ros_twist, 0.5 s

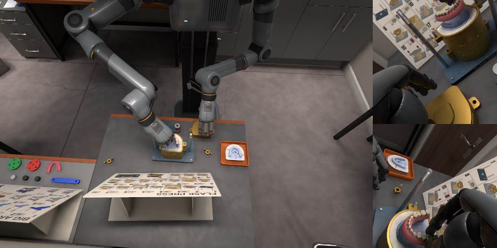R 554 -160 143, -2 0 -100, 62 79 -1, 0, tips 17 37 123, 24 57 125, 6 45 63, -14 43 56. L 428 3 64, 0 1 -100, -100 6 0, 96, tips 17 11 122, 29 -103 125, 6 -105 125, -18 -105 121. Base. Camera 931 -74 926, -50 0 -86, 0 100 0

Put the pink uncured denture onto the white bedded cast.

right_twist: {linear: {x: 0.000, y: -0.002, z: -0.014}, angular: {x: 0.06, y: 0.01, z: -0.03}}
right_gripper: {position: 0.000}
right_thumb: {thumb_x: 0.000, thumb_y: 0.000, thumb_z: 0.000}
right_index: {index_x: 0.000, index_y: 0.000, index_z: 0.000}
right_middle: {middle_x: 0.000, middle_y: 0.000, middle_z: 0.000}
right_ring: {ring_x: 0.000, ring_y: 0.000, ring_z: 0.000}
left_twist: {linear: {x: 0.000, y: 0.000, z: 0.000}, angular: {x: 0.00, y: 0.00, z: 0.00}}
left_gripper: {position: 0.096}
left_thumb: {thumb_x: 0.000, thumb_y: 0.000, thumb_z: 0.000}
left_index: {index_x: 0.000, index_y: 0.000, index_z: 0.000}
left_middle: {middle_x: 0.000, middle_y: 0.000, middle_z: 0.000}
left_ring: {ring_x: 0.000, ring_y: 0.000, ring_z: 0.000}
cmd_vel: {linear: {x: 0.000, y: 0.000}, angular: {z: 0.000}}
